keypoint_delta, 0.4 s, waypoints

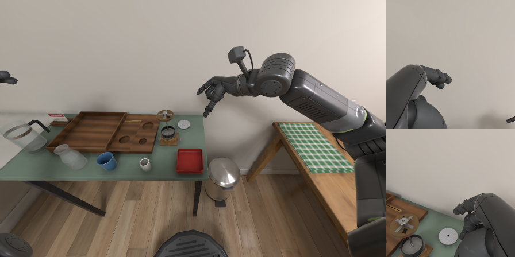R 37 254 382, -61 79 -3, -17 -9 98, 72, tips 15 -12 123, 15 105 124, 6 44 74, -10 40 66, -21 39 60. L -364 141 204, 86 29 41, 29 38 -88, 96, tips 15 12 123, 24 -105 124, 6 -106 125, -10 -40 66, -21 -39 59. Base. Camera 500, 1 71 70, 100 -2 0

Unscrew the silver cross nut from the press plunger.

R500510497500493481502509491t500500500i500500501m500500500r500500500l500500500 L501500500t500500500i499500500m500500500r500500500l500501500 B500499500
